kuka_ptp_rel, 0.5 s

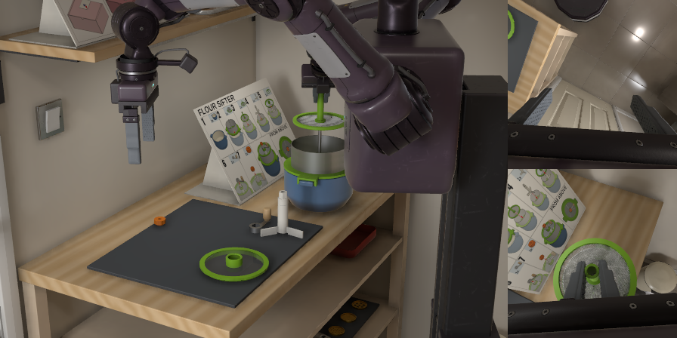R joints 59 131 -81 110 -56 -22 -21, 180 -734 311, 3 -61 -79, -100 -5 0, 17. L joints 145 22 -130 96 -72 47 153, 492 144 465, 0 0 -100, 0 100 0, 110. Torso joints 908. Base. Camera 198 1490 927, 7 -93 -35, -100 -7 0

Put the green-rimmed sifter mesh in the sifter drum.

R: PTP_REL {A1 -0.19, A2 -2.96, A3 -5.85, A4 -1.43, A5 5.62, A6 -2.63, A7 -0.08}
R: GRIP(0.8)
L: PTP_REL {A1 -0.02, A2 -0.08, A3 -0.02, A4 -0.11, A5 -0.01, A6 0.06, A7 -0.05}
